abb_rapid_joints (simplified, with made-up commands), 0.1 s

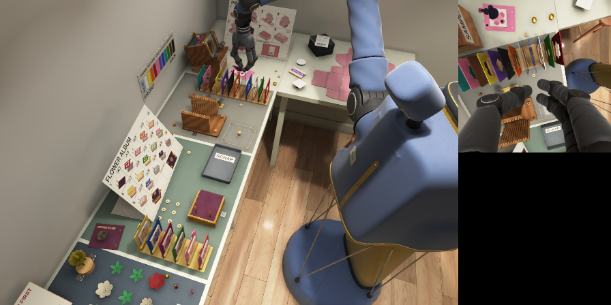R joints 1 130 -7 115 -68 36 -25, 514 -634 235, -5 4 -100, -79 60 6, 8, tips 0 -16 176, 15 14 178, -15 14 178. Torso joints 547. Base. Camera 626 655 1204, -2 -62 -78, -100 3 1
MoveAbsJ [0.9,129.6,-7.2,114.9,-67.8,35.7,-24.6], v10, fine, tool0;
g_MoveTo 7.9;
Set_thumb [0.0,-16.1,176.5];
Set_index [15.2,14.3,178.3];
Set_middle [-15.2,14.3,178.3];
Set_torso [546.8];
Set_base [0.0,0.0,0.0];

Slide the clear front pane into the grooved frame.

MoveAbsJ [-0.1,128.0,-11.3,113.4,-65.8,32.7,-36.1], v300, fine, tool0;
Set_thumb [0.0,-16.3,176.6];
Set_index [15.2,14.3,178.5];
Set_middle [-15.2,14.3,178.5];
Set_base [-0.1,0.1,0.0];
